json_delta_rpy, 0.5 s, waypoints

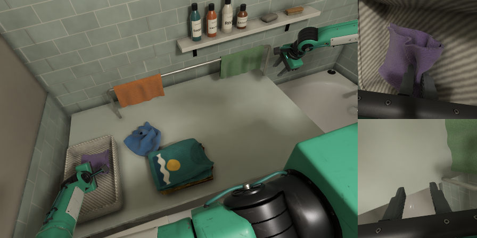R 689 -257 184, 42 10 -90, 91 -5 42, 43. L 559 704 33, 67 0 -74, -74 0 -67, 12. Base. Camera 4 368 820, 66 -10 -74, -29 -95 -13

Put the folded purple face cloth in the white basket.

{"right": {"position": {"x": 0.1, "y": -0.1, "z": 0.0}, "rotation": {"roll": 0.1, "pitch": 0.0, "yaw": 0.0}}, "left": {"position": {"x": 4.5, "y": 0.2, "z": 3.3}, "rotation": {"roll": -0.1, "pitch": -0.1, "yaw": 0.0}, "grip": 0.25}, "base": {"forward": 0.0, "left": 0.1, "turn_left": 0.0}}
